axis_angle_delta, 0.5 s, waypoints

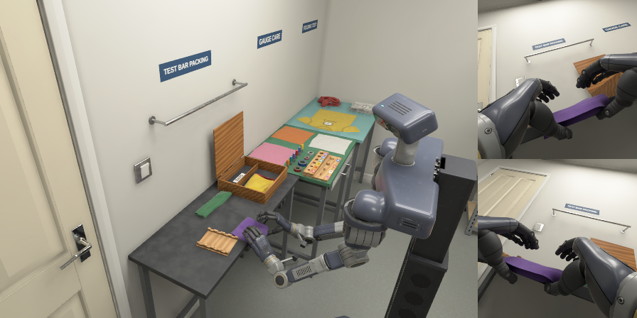R 531 -43 816, 81 52 -25, 29 1 96, 66, tips 15 6 125, 21 87 126, 4 86 125, -13 87 122, -27 87 109. L 534 36 816, 84 -47 -27, -31 0 -95, 75, tips 15 4 125, 21 -86 125, 4 -87 125, -13 -86 122, -28 -87 109. Base. Camera 16 1056 1831, 44 -76 -48, -86 -51 1

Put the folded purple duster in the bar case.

right position: -0.7 -0.2 1.5; rotation: -0.15 -0.06 -0.99 1.5; gripper: 4.9; thumb: 0.0 0.9 0.0; index: 0.0 -0.9 0.0; middle: 0.0 -1.0 0.0; ring: 0.0 -1.0 0.0; little: 0.0 -0.8 0.0
left position: -0.4 0.9 1.4; rotation: 0.94 0.30 -0.14 0.2; gripper: 5.0; thumb: 0.0 -1.9 0.0; index: 0.0 1.0 0.0; middle: 0.0 0.9 0.0; ring: 0.0 0.9 0.0; little: 0.0 0.8 0.0
base: 0.0 0.1 0.0
